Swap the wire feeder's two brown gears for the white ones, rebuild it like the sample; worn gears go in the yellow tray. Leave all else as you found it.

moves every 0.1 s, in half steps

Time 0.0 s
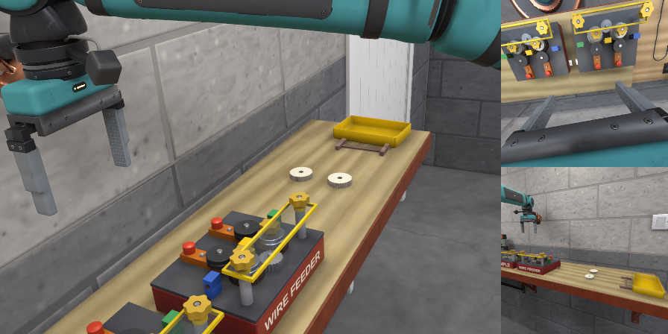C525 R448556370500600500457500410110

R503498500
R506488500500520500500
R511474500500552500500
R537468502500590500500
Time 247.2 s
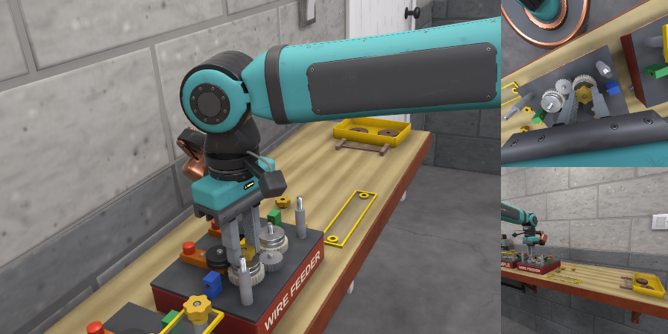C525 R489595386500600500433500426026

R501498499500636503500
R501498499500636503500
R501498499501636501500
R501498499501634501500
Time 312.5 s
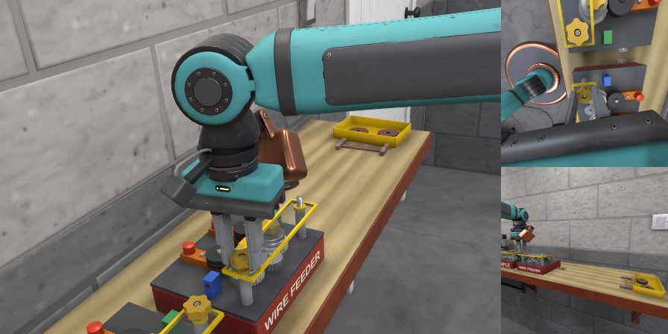C525 R489588372500600500412500548026

R503498500501634501500
R503498500501634501500
R503498500501634501500
R503498500501618501500
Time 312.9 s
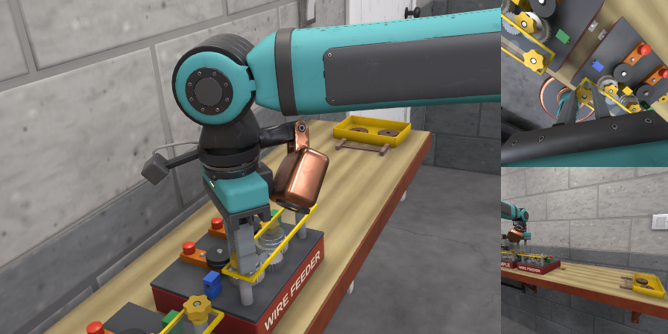C525 R489588372500600499474501596026

R503498500501576501500
hold
hold
hold
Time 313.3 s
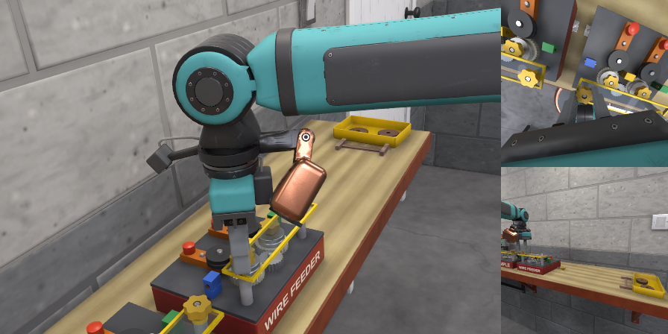C525 R489588372500600499497501600026

R503498500503500500514
hold
hold
hold
R500498500500496500500
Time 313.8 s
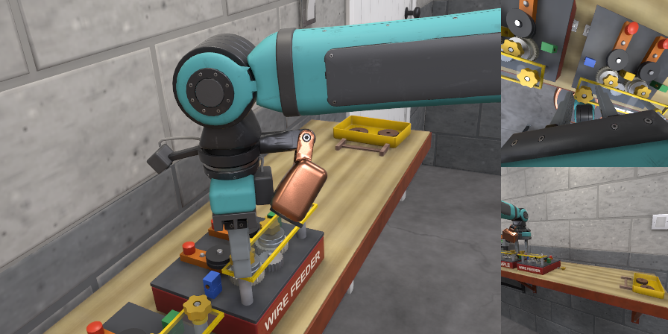C525 R489588372500600500497500600040

R501498499500462500500
R501498499500420500500
R501498499500384500500
R501498499500368500500
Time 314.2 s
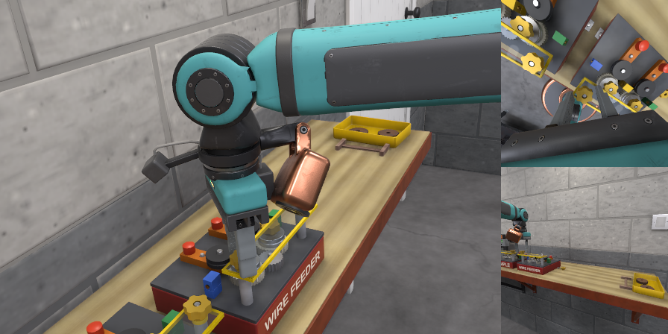C525 R489588372500600500461500592040

R501498499500364500500
R501498499500364500500
R503498500500366500500
R503498500500366500500
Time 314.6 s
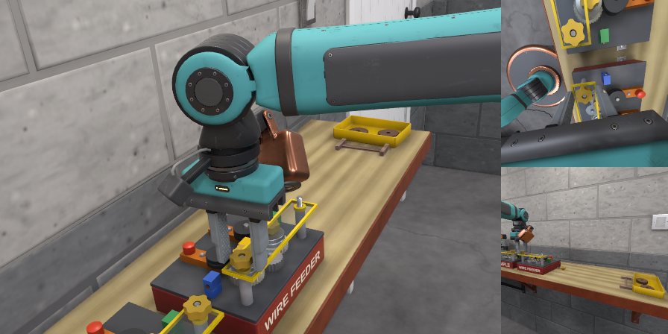C525 R489588372500600500410500544040

R503498500500366500500
R501498499501364501500
R501498499501364501500
R501498499501364501500
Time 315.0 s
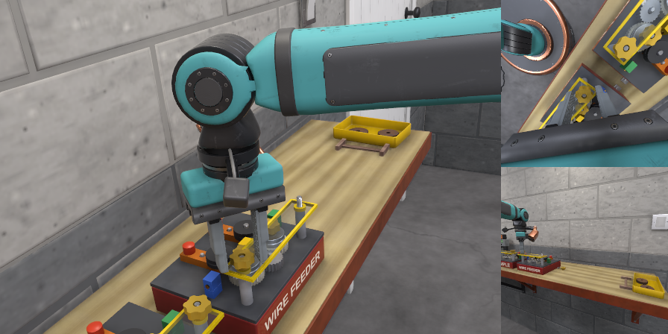C525 R489588372500600500406500465040

R503498500500366500500
R503498500500366500500
R501498499500366500500
R501498499500364500500
